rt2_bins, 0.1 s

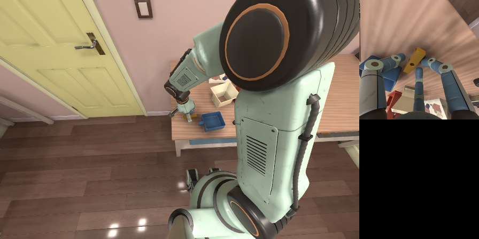R 373 136 29, 3 -26 -96, 99 12 0, 30, tips 0 -41 146, 12 7 147, -12 7 147. Base. Camera 36 207 620, 46 -2 -89, -5 -100 0

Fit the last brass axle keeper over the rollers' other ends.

0 128 128 128 128 128 128 213 128 131 128 124 126 127 132 126 127 128 128 128
